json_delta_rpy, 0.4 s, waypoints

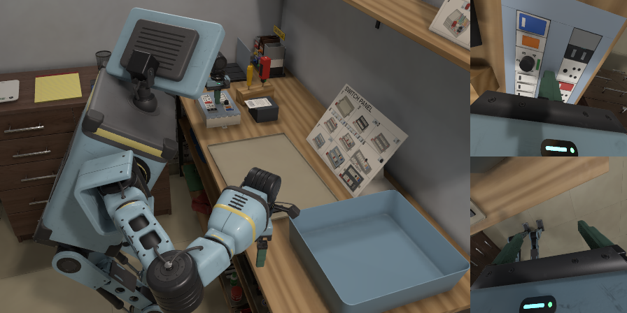R 401 -335 193, 0 0 -100, 0 -100 0, 110. L 396 683 74, 0 1 -100, -98 -19 0, 0. Base. Camera 217 -1066 1027, 13 80 -59, 99 -13 4

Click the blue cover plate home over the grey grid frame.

{"right": {"position": {"x": -0.1, "y": -0.1, "z": -0.2}}, "left": {"position": {"x": 0.2, "y": 4.5, "z": 4.5}, "rotation": {"roll": 0.0, "pitch": 0.0, "yaw": -1.0}}, "base": {"forward": -0.1, "left": 0.1, "turn_left": 0.0}}
